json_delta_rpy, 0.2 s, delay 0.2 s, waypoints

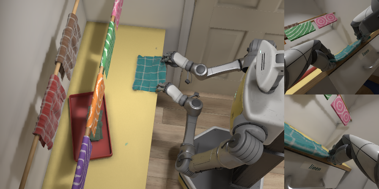R 522 -351 771, 74 -21 -64, 62 -18 77, 0, tips 17 41 135, 25 56 136, 7 56 136, -12 52 131. L 496 -168 768, 72 -26 -64, -60 22 -77, 3, tips 17 -40 135, 25 -58 136, 7 -60 136, -12 -56 132. Base. Camera 349 765 2441, 13 -46 -88, -96 -27 0

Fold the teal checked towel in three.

{"right": {"position": {"x": 0.4, "y": -0.6, "z": -1.6}, "rotation": {"roll": 0.0, "pitch": 0.2, "yaw": 0.0}, "thumb": {"thumb_x": 3.8, "thumb_y": 32.7, "thumb_z": -14.8}, "index": {"index_x": -4.9, "index_y": -20.7, "index_z": -8.9}, "middle": {"middle_x": -1.0, "middle_y": -9.9, "middle_z": -4.7}, "ring": {"ring_x": 0.0, "ring_y": -0.3, "ring_z": -0.1}}, "left": {"position": {"x": 1.1, "y": -0.3, "z": -0.3}, "rotation": {"roll": -0.1, "pitch": 0.1, "yaw": 0.0}, "grip": 0.00, "thumb": {"thumb_x": 1.0, "thumb_y": -5.9, "thumb_z": 0.0}, "index": {"index_x": 0.0, "index_y": 7.0, "index_z": -1.5}, "middle": {"middle_x": -0.5, "middle_y": 7.1, "middle_z": -1.0}, "ring": {"ring_x": 0.2, "ring_y": 4.7, "ring_z": -1.2}}, "base": {"forward": 0.2, "left": 0.0, "turn_left": 0.0}}
